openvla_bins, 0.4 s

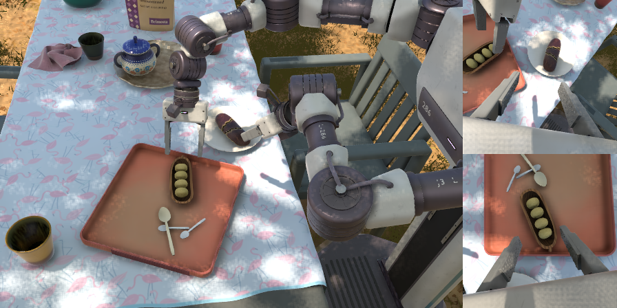R -125 -4 1086, -8 94 33, -100 -9 1, 74. L 67 -61 1047, -42 17 89, 78 -43 45, 74. Camera 883, 5 -68 -73

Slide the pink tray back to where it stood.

157 165 74 143 140 138 181 140 182 73 127 110 104 182
